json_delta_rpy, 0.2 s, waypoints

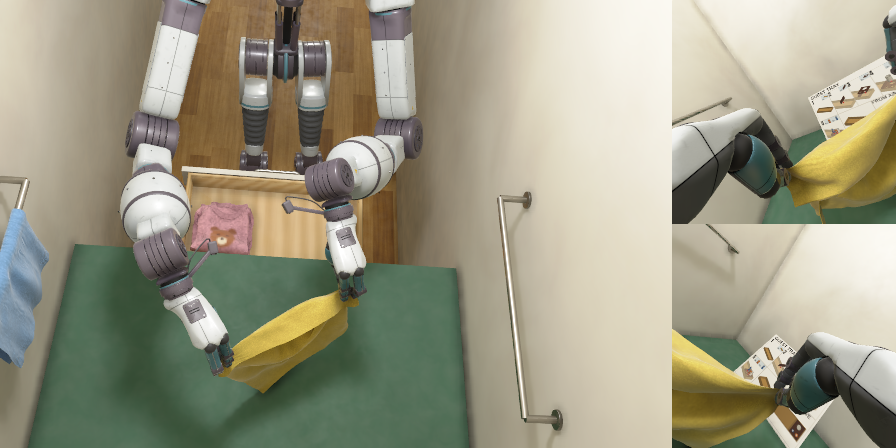R 901 -161 1097, 39 19 -90, 81 41 43, 0, tips 22 49 154, 32 66 155, 6 63 153. L 760 107 1096, 41 13 -90, -86 -28 -43, 0, tips 18 -46 152, 28 -61 154, 6 -55 152. Base. Camera 1246 -87 2385, -45 13 -88, 6 99 11

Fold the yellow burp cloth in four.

{"right": {"position": {"x": -20.5, "y": -10.7, "z": -18.1}, "rotation": {"roll": 1.6, "pitch": -2.5, "yaw": 0.6}, "thumb": {"thumb_x": 2.1, "thumb_y": 27.9, "thumb_z": -11.2}, "index": {"index_x": -3.0, "index_y": -19.0, "index_z": -8.2}, "middle": {"middle_x": 0.6, "middle_y": -6.5, "middle_z": -3.4}}, "left": {"position": {"x": -20.5, "y": -10.8, "z": -17.1}, "rotation": {"roll": 0.9, "pitch": -2.8, "yaw": 0.9}, "thumb": {"thumb_x": 6.1, "thumb_y": -20.4, "thumb_z": -7.4}, "index": {"index_x": 0.6, "index_y": 18.4, "index_z": -8.2}, "middle": {"middle_x": 0.6, "middle_y": 3.7, "middle_z": -1.9}}, "base": {"forward": 0.3, "left": 0.0, "turn_left": 0.0}}
